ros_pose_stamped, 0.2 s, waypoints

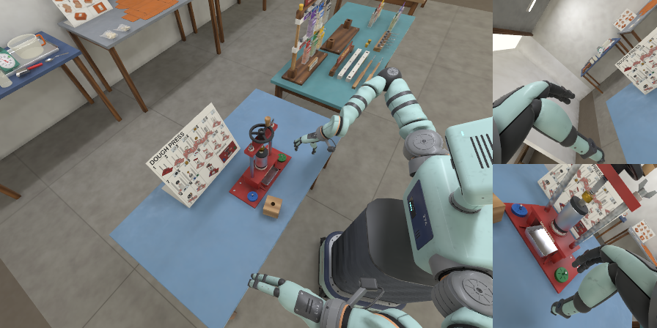R 471 -301 168, 0 1 -100, 99 -15 -1, 62, tips 13 2 104, 18 77 105, 3 77 105. L 546 312 500, 40 -9 -91, -89 19 -41, 81, tips 13 10 103, 18 -89 104, 3 -89 105. Base. Camera 571 360 1019, 15 -53 -83, -98 -19 -5
right_pose: {position: {x: 0.4713, y: -0.3013, z: 0.1677}, orientation: {x: -0.760, y: -0.650, z: -0.002, w: 0.005}}
right_gripper: {position: 0.0623}
right_thumb: {thumb_x: 0.0125, thumb_y: 0.0018, thumb_z: 0.1045}
right_index: {index_x: 0.0181, index_y: 0.0767, index_z: 0.1052}
right_middle: {middle_x: 0.0032, middle_y: 0.0767, middle_z: 0.1053}
left_pose: {position: {x: 0.5464, y: 0.3124, z: 0.5000}, orientation: {x: -0.615, y: 0.761, z: -0.163, w: 0.131}}
left_gripper: {position: 0.0806}
left_thumb: {thumb_x: 0.0129, thumb_y: 0.0104, thumb_z: 0.1032}
left_index: {index_x: 0.0181, index_y: -0.0893, index_z: 0.1041}
left_middle: {middle_x: 0.0034, middle_y: -0.0892, middle_z: 0.1052}
base: {forward: 0.0000, left: 0.0000, turn_left: 0.000}

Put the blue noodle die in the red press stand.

finished: true
